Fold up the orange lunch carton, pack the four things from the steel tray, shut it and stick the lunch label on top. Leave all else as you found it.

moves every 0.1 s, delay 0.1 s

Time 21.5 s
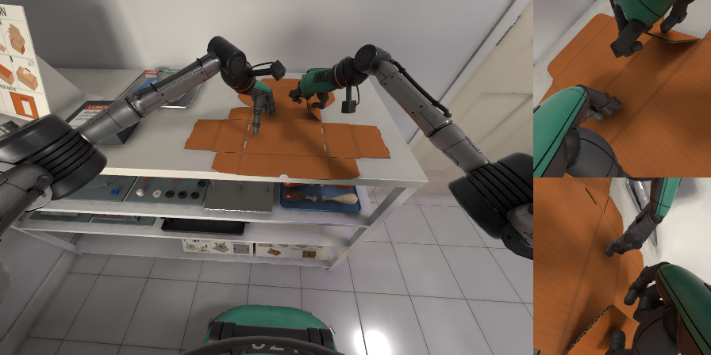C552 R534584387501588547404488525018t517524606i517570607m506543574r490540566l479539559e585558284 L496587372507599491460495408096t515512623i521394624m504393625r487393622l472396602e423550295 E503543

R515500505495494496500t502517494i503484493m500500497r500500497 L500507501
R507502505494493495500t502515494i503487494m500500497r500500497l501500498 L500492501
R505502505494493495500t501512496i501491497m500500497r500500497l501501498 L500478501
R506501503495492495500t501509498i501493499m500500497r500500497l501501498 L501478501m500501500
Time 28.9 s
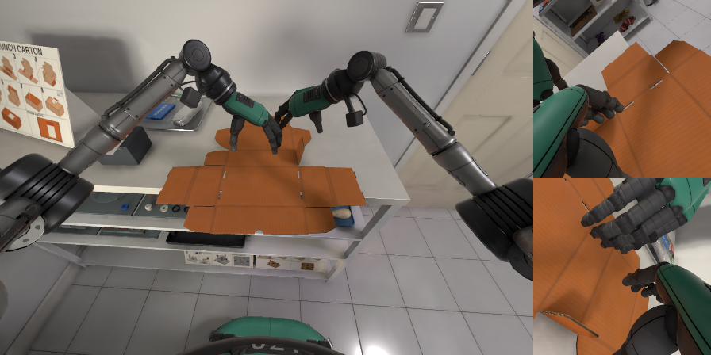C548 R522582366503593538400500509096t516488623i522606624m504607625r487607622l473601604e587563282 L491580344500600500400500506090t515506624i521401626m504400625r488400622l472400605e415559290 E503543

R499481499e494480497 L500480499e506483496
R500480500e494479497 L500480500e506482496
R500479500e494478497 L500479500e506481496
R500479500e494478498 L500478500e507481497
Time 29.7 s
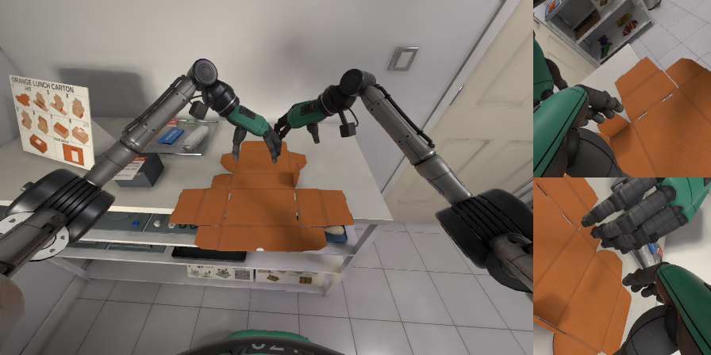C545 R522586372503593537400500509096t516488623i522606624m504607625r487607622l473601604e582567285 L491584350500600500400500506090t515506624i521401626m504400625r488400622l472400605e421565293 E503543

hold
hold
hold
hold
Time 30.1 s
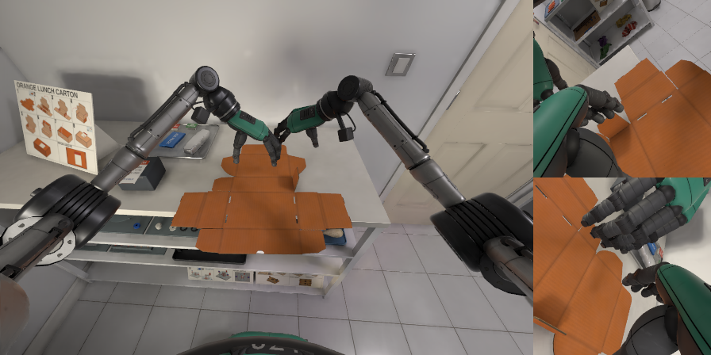C545 R522588372503593537400500508096t516488623i522606624m504607625r487607622l473601604e582568285 L491586350500600499400500506090t515506624i521401626m504400625r488400622l472400605e421566293 E503543

R500498499 B499500500
B493505502
B483513504
B475519506
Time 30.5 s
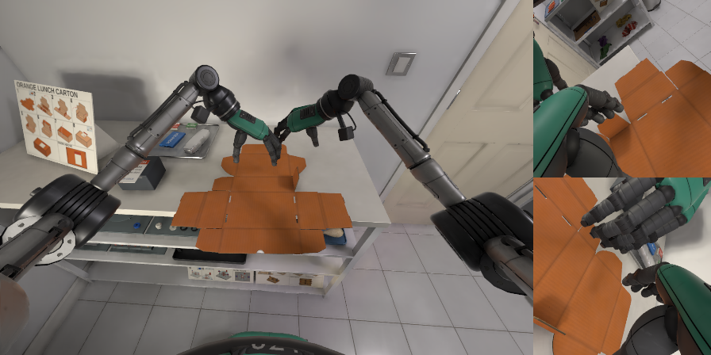C545 R522588371502593536400499508096t516488623i522606624m504607625r487607622l473601604e579568283 L490586350500600499400500506090t515506624i521401626m504400625r488400622l472400605e419566290 E503543

R494495494501500499500 B473519507
B477516507
B487510504
hold
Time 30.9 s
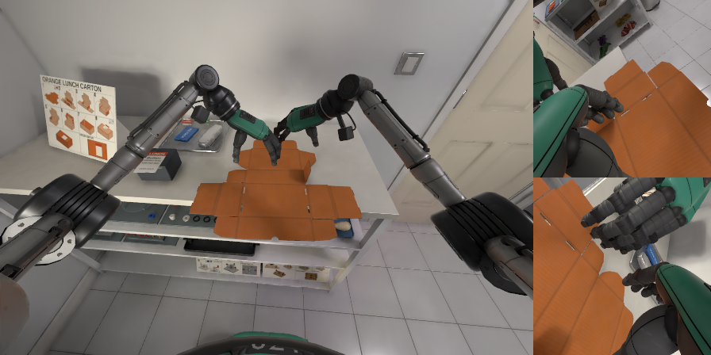C544 R523586372504593538400500508096t516488623i522606624m504607625r487607622l473601604e583568287 L491585351501600500400501506090t515506624i521401626m504400625r488400622l472401605e423567295 E503543

hold
hold
hold
hold
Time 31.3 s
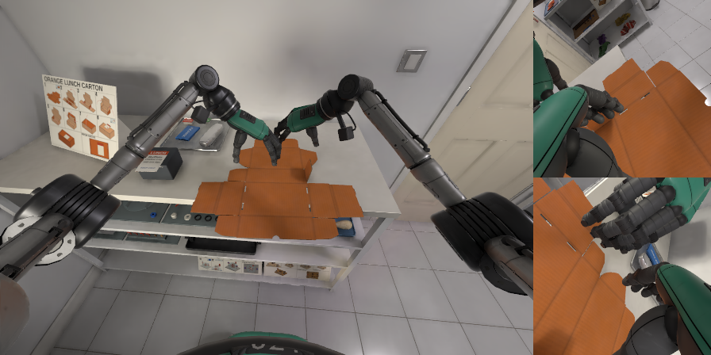C545 R522588371503593537400500509096t516488623i522606624m504607625r487607622l473601604e581568284 L491586350500600499400500506090t515506624i521401626m504400625r488400622l472401605e420566292 E503543

hold
hold
hold
hold
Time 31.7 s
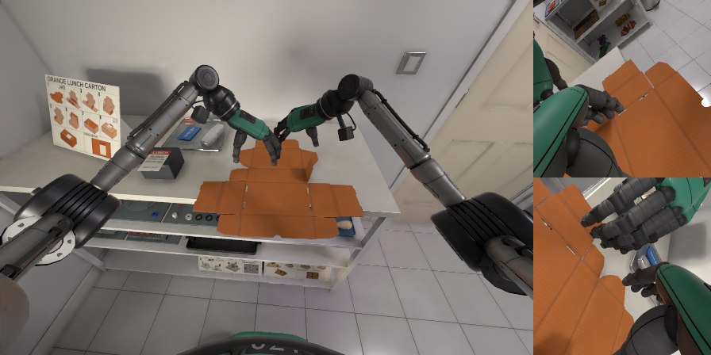C545 R522587372503593537400500508096t516488623i522606624m504607625r487607622l473601604e582568286 L491585351500600500400500506090t515506624i521401626m504400625r488400622l472401605e422566294 E503543

R512504488499506505500
R522508475499512511500
R528510470499514513500
R529510471499514513500 L502502500
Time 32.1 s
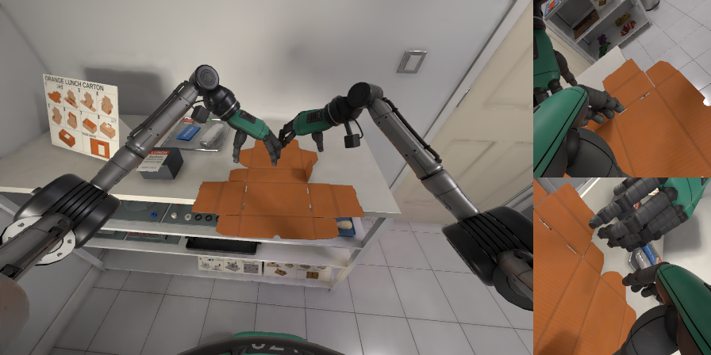C545 R528590365498593536402490520096t516488623i522606624m504607625r487607622l473601604e592575275 L491585350500600499400500506090t515506624i521401626m504400625r488400622l472401605e422566293 E503543

R529511472498514513500 L506520508
R528511472498514513500 L510540516500499500500
R527511472498514513500 L512549520
R526512471498514513500 L512549520501499500500
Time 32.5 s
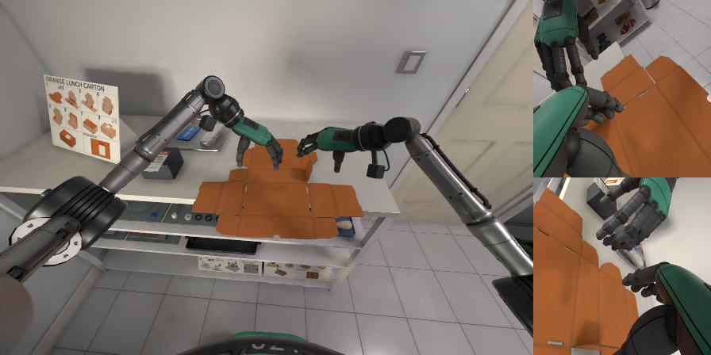C545 R540594353487593536412473540096t516488623i522606624m504607625r487607622l473601604e604582255 L494597355500600499400500505090t515506624i521401626m504400625r488400622l472401605e427569293 E503543

R522515468499514513500 L513549519501498500500
R515519464501513513500 L512548518
R501525461503510513500 L510544514
R489530459505508512500 L506539510502499500500
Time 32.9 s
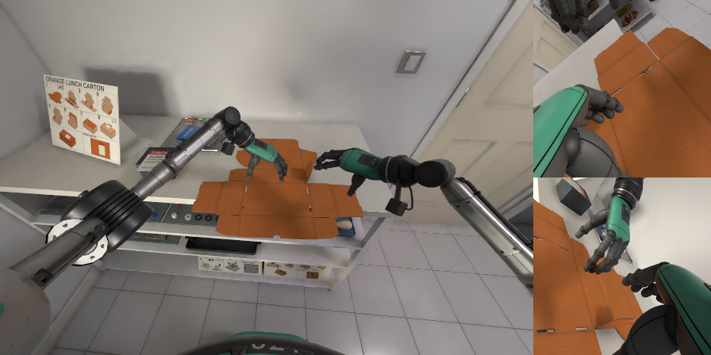C545 R547601339477589540429456555096t516488623i522606624m504607625r487607622l473601604e611584230 L499617363500600498400500503090t515506624i521401626m504400625r488400622l472401605e438571295 E503543

R482532459506507511500 L502533505
R479532459506507510500 L500525502
R477532459506506510500 L500514500
R477531461507505510500
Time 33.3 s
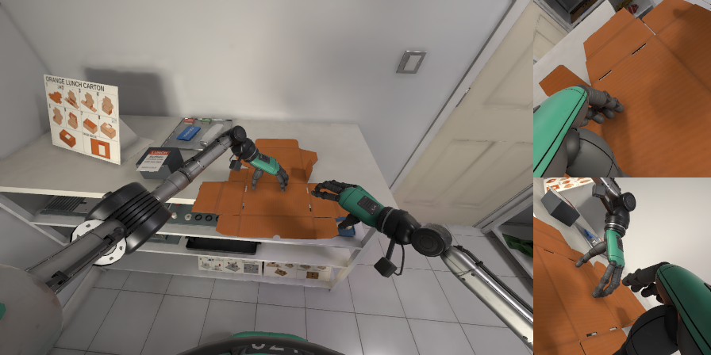C545 R539614322467580550444441558096t516488623i522606624m504607625r487607622l473601604e607586208 L500629365501600500400501503090t515506624i521401626m505401624r488400622l472401605e442573294 E503543

R480529467506506509500e529468505 L499507500m499499501
R486527472504506508500e525474515
R487527474504505508500
R484532473506505508500
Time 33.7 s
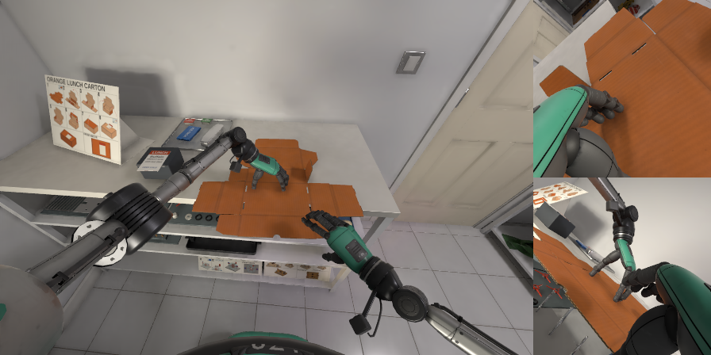C545 R532624309462572559456430557096t516488623i522606624m504607625r487607622l473601604e614577210 L500629366501600501400501503091t515507624i521401626m505402624r488400622l472401605e442573295 E503543

R483540474507505508500 L498507500499500502500t500498501
R484546482506505506500 Lm498498502
R487546490505505504500
R491538496504504503500 Lm498498502
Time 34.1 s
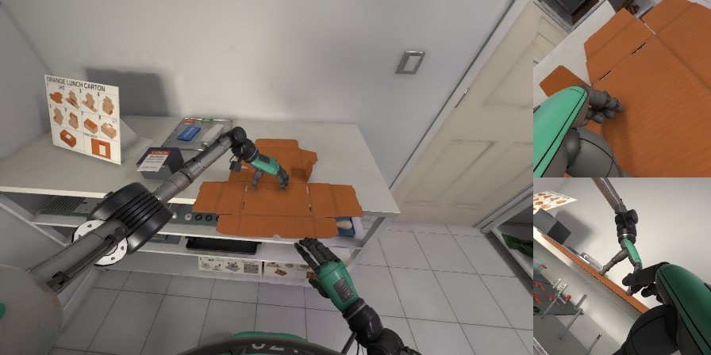C545 R525642299460560569470420552096t516488623i522606624m504607625r487607622l473601604e605588210 L500629366501600501400501503090t515506625i521401626m504402625r488400622l472401605e442573295 E503543

R495526498502502502500 Lt500499500
R498513500 Lt500501500l500498499
Lt500497500i500502500m499500500l501500500
Lt500492502i500504501m500502500
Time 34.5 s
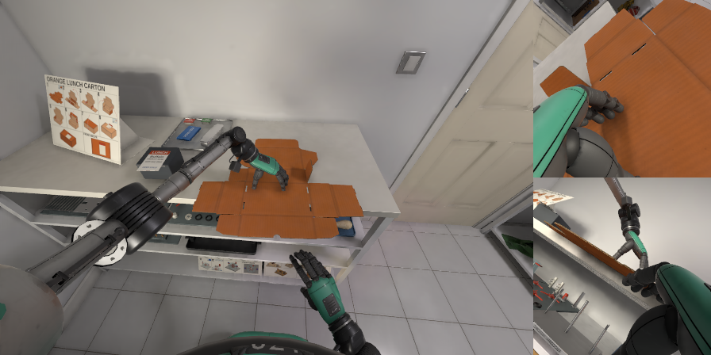C545 R523651297461557572473418550096t516488623i522606624m504607625r487607622l473601604e600592211 L500629366502600501400502503090t515506625i521401626m504401625r488400622l472400604e442573295 E503543

Lt500488502i500506501m500503500l500501501
Lt500490502i500504501
hold
R499500501 Lm499503501
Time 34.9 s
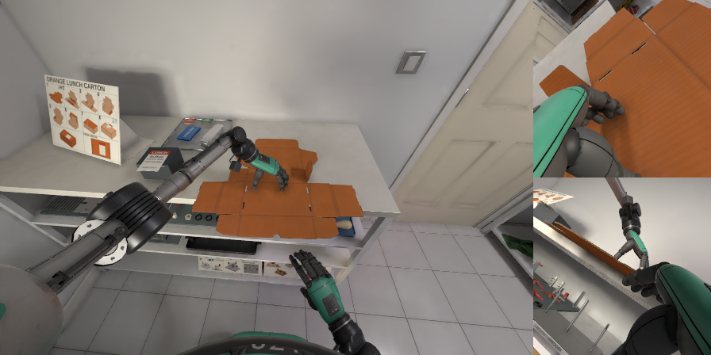C545 R523651297461557572473418551096t516488623i522606624m504607625r487607622l473601604e600592210 L500629366501600501400501503086t515504625i521404626m505401625r488400622l472402606e442572295 E503543

Lt500492501
hold
hold
Lt500494501i500501500m499502501
Re492503488 Lt500495501i500500499
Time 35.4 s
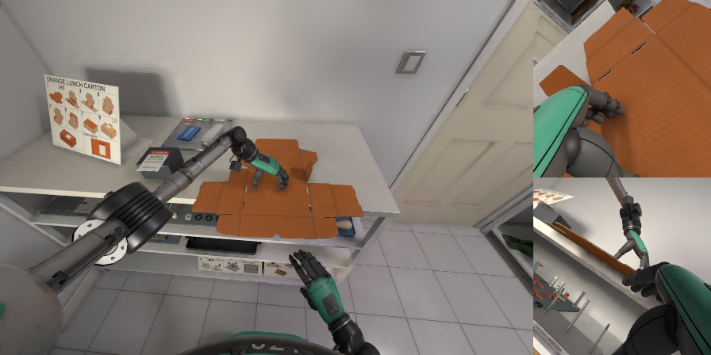C545 R523651297461557572473418551096t516488623i522606624m504607625r487607622l473601604e600592210 L500629366501600501400501503086t515504625i521404626m505401625r488400622l472402606e442572295 E503543

Re484505478 Lt500496501
Re480505475 Lt500497501i500499500m499501501
Re478505476 Lt500498500i500498500
Re477505478 Lt500499500
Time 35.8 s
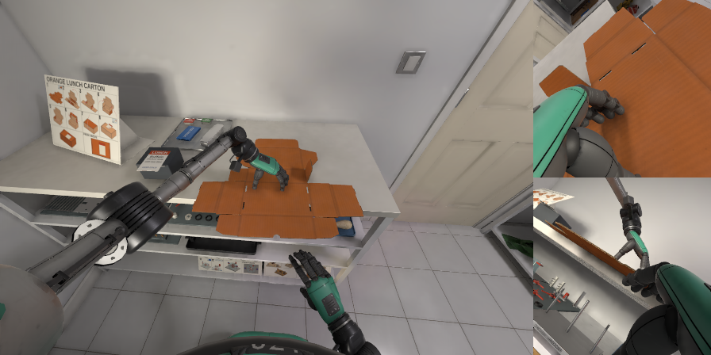C545 R522651297461557572473418550096t516488623i522606624m504607625r487607622l473601604e595594203 L500629366501600501400501503086t515504625i521404626m505401625r488400622l472402606e442572295 E503543

Re477504480 Lt500496500i500501500
Re477503482 Li500501500
Re476503483 Lt500497500i500499500
Re475503485 Lt500498500
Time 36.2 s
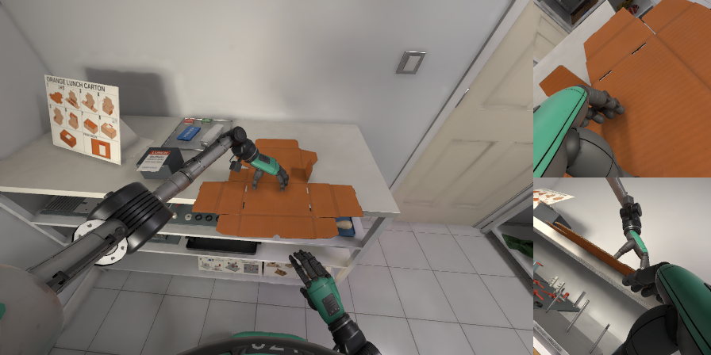C545 R522651297461557572473418550096t516488623i522606624m504607625r487607622l473601604e585595195 L500629366501600501400501503087t515504625i521404626m505401625r488400622l472402606e442572295 E503543

R500501501e474502486 Lt500499500m499500501
Re474502488
R496500515 L499508500i500499500
R489499536e487516521 L499509500
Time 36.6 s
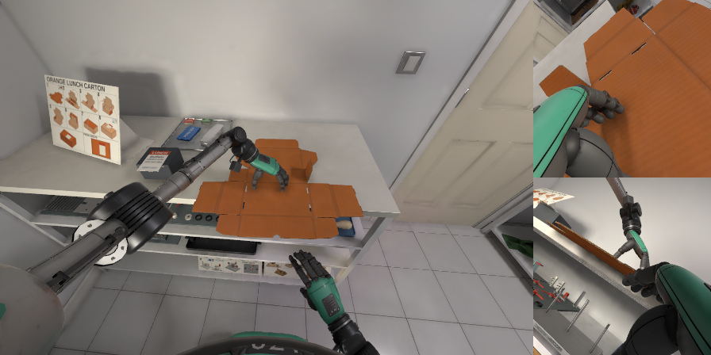C545 R522651298461557572473418550096t516488623i522606624m504607625r487607622l473601604e573598190 L500629366501600501400501503088t515505624i521402626m505401625r488400622l472402606e442573295 E503543

R490491535 Lt500500501
R495480517
R500472504497500498500 Lt500499500
R501468503494500497500m499501500 Lt499498500i500501500
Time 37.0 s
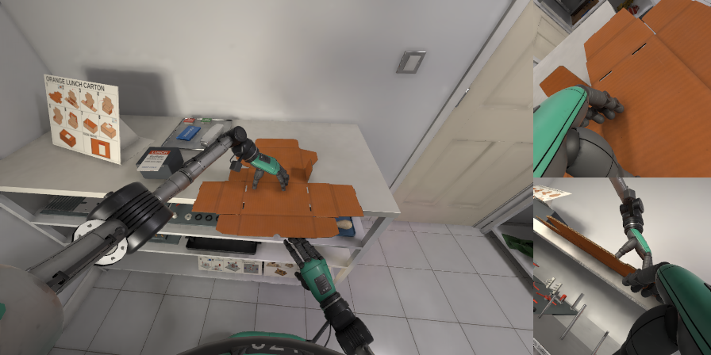C545 R519646308461558572473418551096t516488623i522606624m505605625r487606622l473601604e574599193 L500628365501600501400501503089t515505625i521401626m505402624r488400622l472402606e442572295 E503543

R500471505493502496500 Lt500493501i500503501m499500501
R498478507493505496500 Lt500494501i500502500
R497482509493507496500m499503500r501503499 L498512500t500495501
R497483509493508497500 Lt500496501i500501500
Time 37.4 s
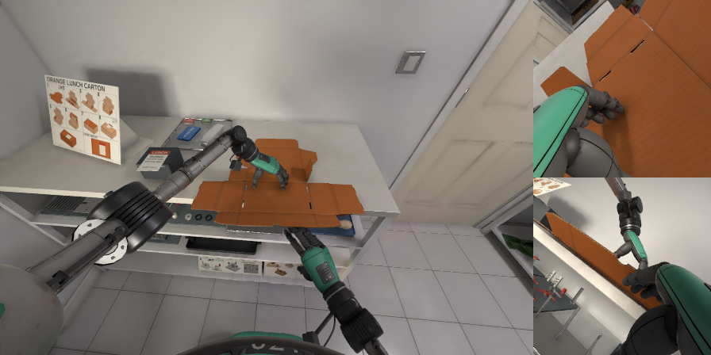C545 R519636309466566567471425559096t516488623i522606624m504605625r487605622l473601604e576597191 L500628366501600501400501503089t515506624i521401626m505402625r488400622l472402606e442572295 E503543

R497484510492508497500r501504498 Lt500497500
R497486511491507497500m500503499 Lm499499500
R497487512491507496500m500503499 Lt500498500
R497487513491507496500m500503499
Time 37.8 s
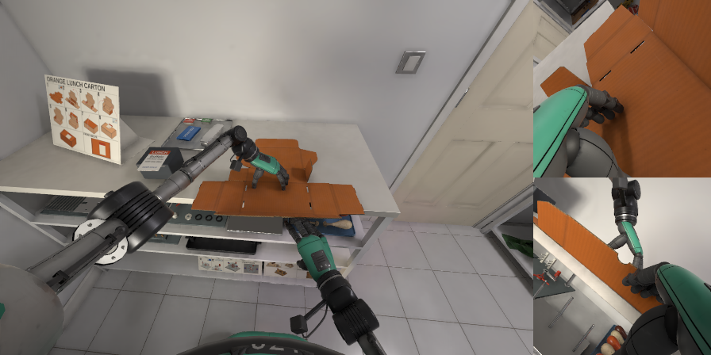C545 R518629313478576561475435572096t516488623i522606624m504605626r488606622l473601604e569599191 L500628366501600501400501503090t515506624i521401626m505402624r488400622l472402606e442572295 E503543

R497488513491507497500r500504499e485508511 Li500501500
R496490514491507498500r499504499e488509516 Lt500498501m500499501
R496491515491507498500m501504499r499505499e491511521
R496492516491507497500e493512525
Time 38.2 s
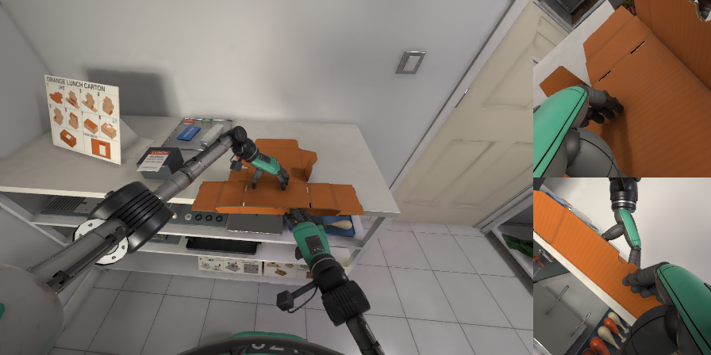C545 R518626316486584553481445581096t516488623i522606624m503606625r488605622l473601604e565602195 L500628366501600501400501503090t515506624i521401625m504402624r488400622l472402606e443572295 E503543

R496494516491507498500e493511528 Li501500500
R496496517492507499500r499506498e494510529 Lt500499500
R496497517492507499500r499506498e494509531 Lm500499501
R496498517492507499500r499506498e495508533
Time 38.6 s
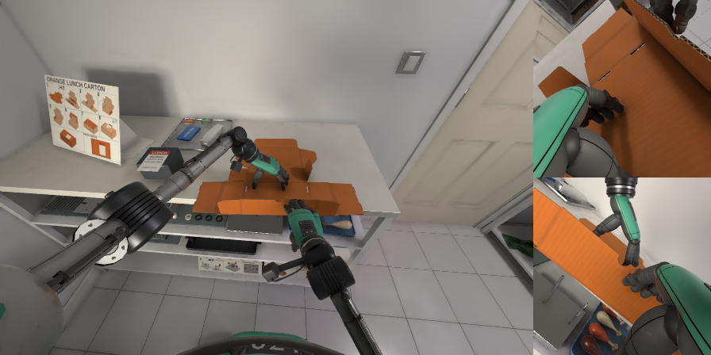C545 R516623321494590543488456589096t516488623i522606624m504606625r488605622l473601604e562606205 L500629366501600501400501503089t515506625i521401625m504402624r488400622l472402606e442572295 E503543

R497500518491505499500r499506498e500506536 Li499500500
R499504520491502499500e506504538
R500506518492500499500e509502532
R501507513m499503500e509500522
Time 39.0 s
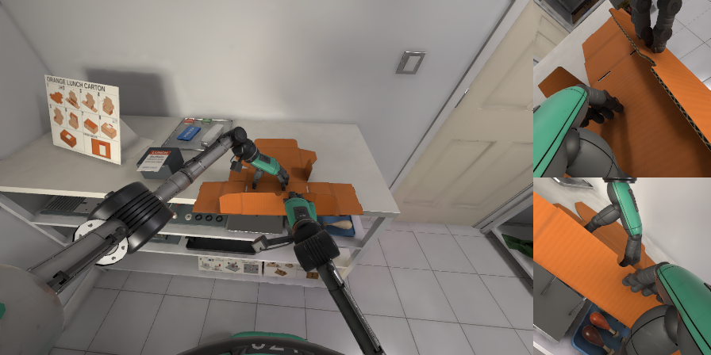C545 R515623328498595531495469595096t516488623i522606624m504606625r487610620l473601604e562609223 L500629366501600501400501503089t515506624i521401625m504402624r488400622l472402606e443572295 E503543

R501502500500499500500r500499501e510499502
R501497486505499500500r501496502e511498483
R502496479507496500500m499504499
R503500480506492501500r500496501
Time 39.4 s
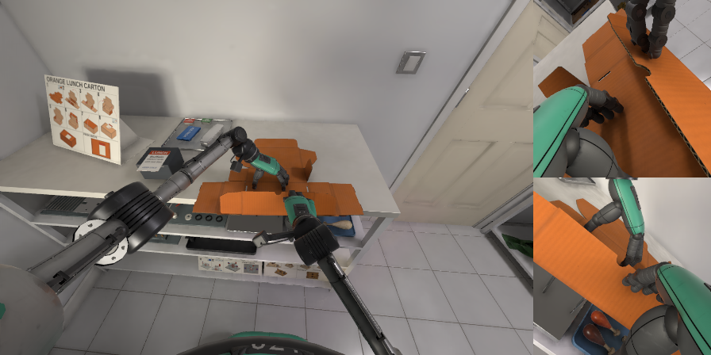C545 R516623326498595532494468594096t516488623i522606624m504607625r487610621l473601604e566608221 L501629366501600501400501503089t515506624i521401625m504402624r488400622l472402606e443572295 E503543

R505503483505490501500r500498500
R505504484505490500500m500501500
R503502488504493500500m501500500
Rm500499500
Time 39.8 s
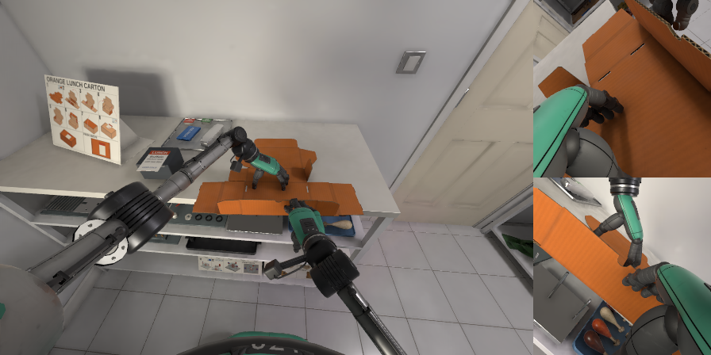C545 R517623317492591541482458589096t516488623i522606624m503609625r487606622l473602604e578604210 L500629366501600501400501503089t515506624i521401625m504402624r488400622l472402606e442572295 E503543

Rm500499500r500501500
Rm500499500
hold
Rm500499501
hold
R500502502
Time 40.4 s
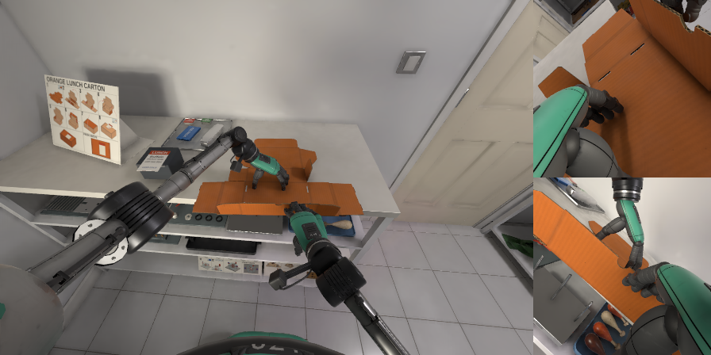C545 R517622317491590542481457588096t516488623i522606624m504607625r487606622l473602604e579604209 L500629366501600501400501503089t515506624i521401625m504402624r488400622l472402606e442572295 E503543

Rm500499500
hold
hold
R520504498500501500500t499504501i499493501m500496500r500497500l500498501 L498510499
R540507495500503500500m500495500r500496500
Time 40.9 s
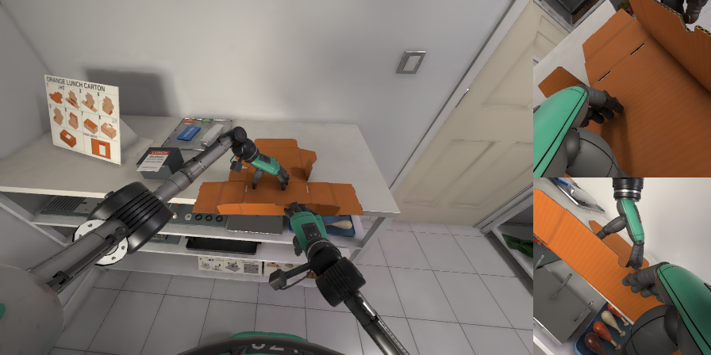C545 R518623317491590542481457588096t516488623i522606624m504606626r488606622l473602604e581603208 L501629366501600501400501503089t515506624i521401625m504402624r488400622l472402606e443572295 E503543

R549508494500504500500t499504501r500496500 L498511499
R549507494499504500500t500504501m501500500r500496500
R549507494499504500500t500511502i500496501m500499500e529475483
R546507497500504500500t500517502i500492501m500497500l499502499e525476486
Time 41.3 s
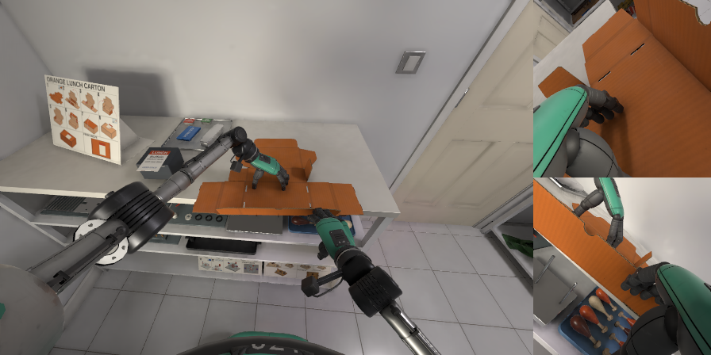C545 R539626314493591542486458590092t515493625i521599625m504602626r488601622l473598606e594593200 L500629366501600501400501503090t515506624i521401625m504402624r488400622l472402606e443572295 E503543

R533502509499503500500t500499500i500501500m500499500
R519496521m500499500
R506492528497500499500t500491498
R497490528496500499500
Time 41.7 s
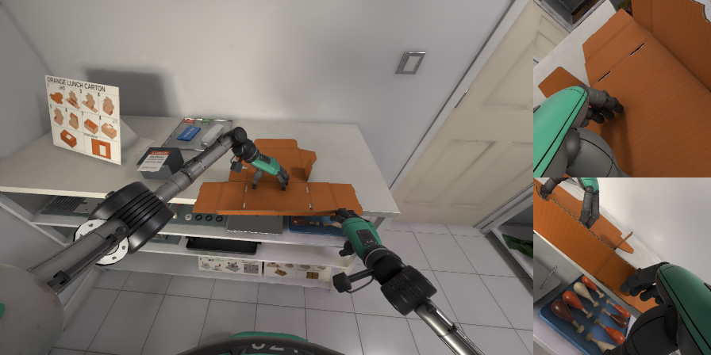C545 R551626317494591541489458590086t515497626i521598626m504599626r488600622l473598606e600590202 L501629366501600501400501503090t515506624i521401625m504402624r488400622l472402606e443572295 E503543

R491490526495500499500
R486491523495500500500
R481493518495500500500
R477494514495500499500
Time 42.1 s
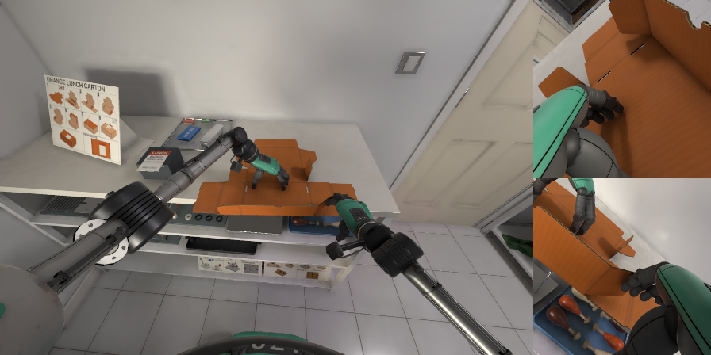C545 R547622328495594534489465593088t515495624i520597626m504599626r488600622l473598606e599595220 L500629366501600501400501503090t515506624i521401625m504402624r488400622l472402606e443572295 E503543

R474495508496500499500i502503499
R473497503496500500500
R474499498496500500500
R477501494496499499500i501502500
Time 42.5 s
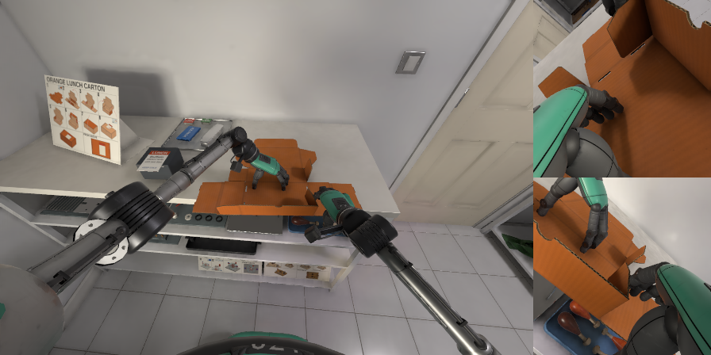C545 R536620330496596528489472595090t515495624i521599625m504599626r488600622l473598606e591600227 L501629366501600501400501503090t515506624i521401625m504402624r488400622l472402606e443572295 E503543

R481503490496499499500
R484503489496500500500
R491503493497500500500
R498501499i501498501
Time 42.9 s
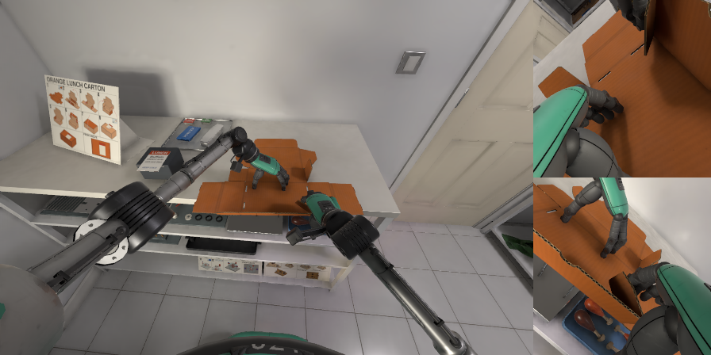C545 R529621325497597523488477597091t515495624i521602625m504599626r488600622l473598606e587602228 L501629366501600501400501503090t515506624i521401625m504402624r488400622l472402606e443572295 E503543

R511499509502500500500
R522498517505500500500
R530499515506500501500i500498500
R535501508505500501500i499498500e527485487
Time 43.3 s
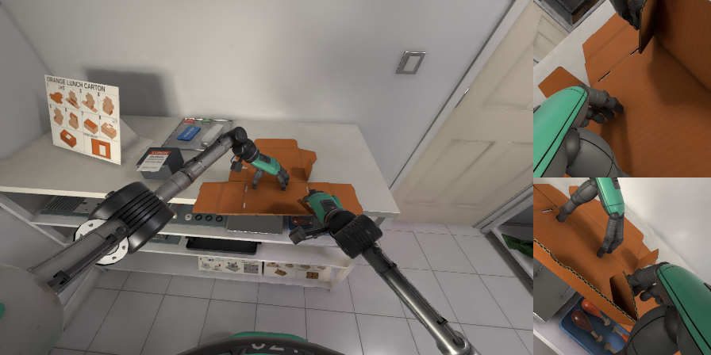C545 R533621328497596526488474596090t515495624i522600626m504599626r488600622l473598606e589601227 L501629366501600501400501503090t515506624i521401625m504402624r488400622l472402606e443572295 E503543

R542503498504500501500i499499500e533478478
R546505491505500500500
R541510486510501501500i500501500
R532517484515502501500
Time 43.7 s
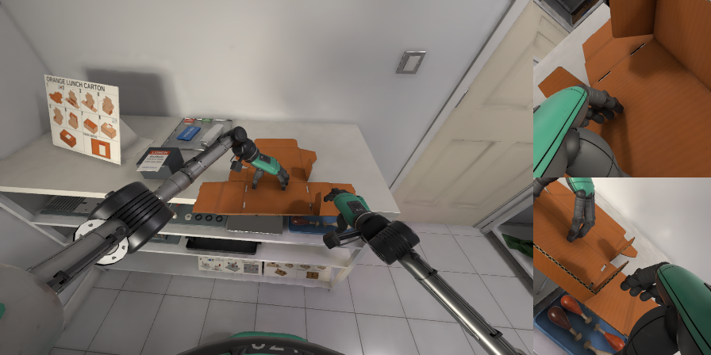C545 R550621328496594533489466593089t515495624i521599626m504599626r488600622l472598606e602592218 L501629366501600501400501503090t516506624i521401625m504402624r488400622l472402606e443572295 E503543

R524521482517502501500
R519522483518502501500
R518524484518503501500
R517526486518503501500
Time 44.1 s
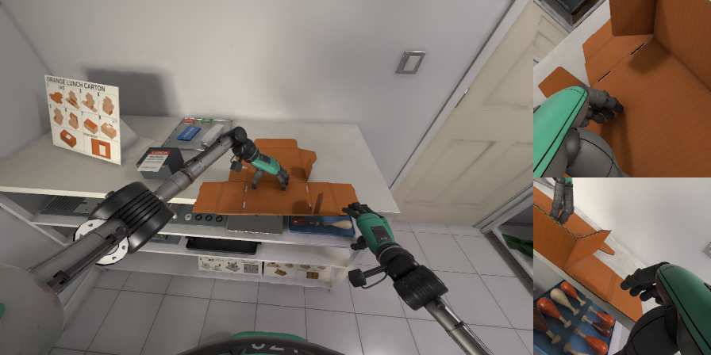C545 R561628321494583555492445583090t515495624i521600626m504599626r488600622l472598606e595590196 L501629366501600501400501503090t515506624i521401625m504402624r488400622l472402606e443572295 E503543

R514529491518502501500
R511533497518502501500
R508536504518503501500
R505535511517502501500e463521535
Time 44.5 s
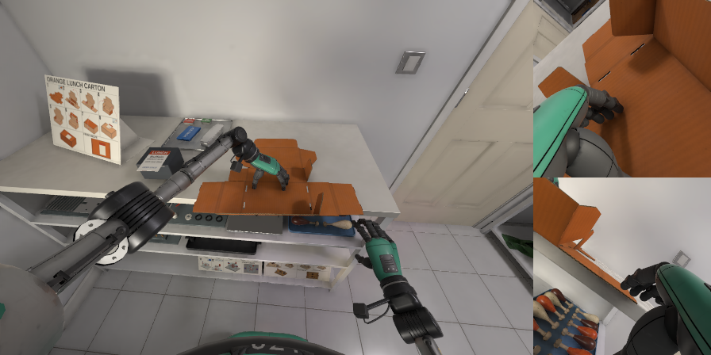C545 R569641318495563578496422562090t515495624i521600626m504599626r488600622l472598606e560600191 L501629366501600501400501503090t515506624i521401625m504402624r488400622l472402606e443572295 E503543

R503528526514502501500e492519543
R503517537509502501500e508516544
R503497528504501501500e514507521
R501477511500500500500e513498495
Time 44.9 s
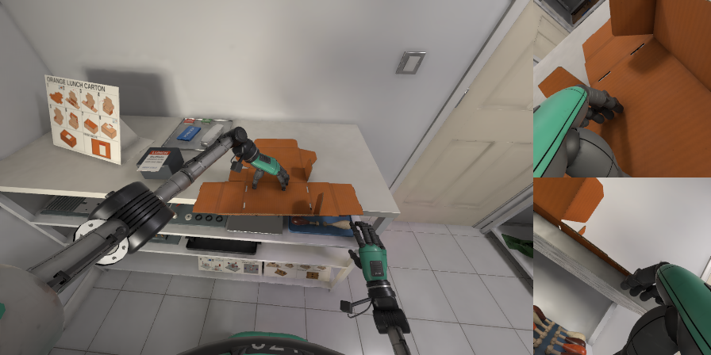C545 R570649329497547588499412547090t515495624i521600626m504599626r488600622l472598606e560607206 L501629366501600501400501503090t516506624i521401625m504402624r488400622l472402606e442572295 E503543

R498465503493500499500
R495458505488500499500
R489456513485500500500
R483457520485500500500
